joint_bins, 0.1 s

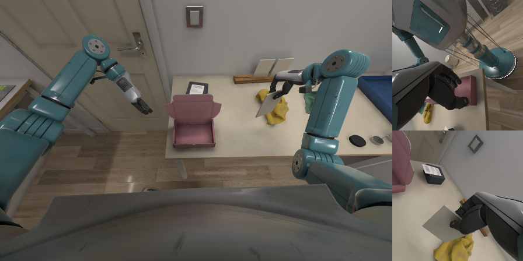R joints 30 20 14 104 34 -100 -22, 504 -349 223, 1 0 -100, 94 35 0, 0, tips 15 38 124, 20 52 125, 4 53 125. L joints 60 32 -44 74 95 -106 -111, 472 197 208, 15 -19 -97, 79 62 0, 38, tips 15 -20 124, 21 -73 125, 4 -74 125. Torso joints 387. Base. Camera 110 -3 626, 50 -2 -86, -4 -100 0

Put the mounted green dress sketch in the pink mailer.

122 124 129 138 140 126 122 0 128 128 128 128 128 128 128 128 128 129 126 127 126 127 128 128 100 128 128 128 128 128 128 128 128 128 128 128 128 128
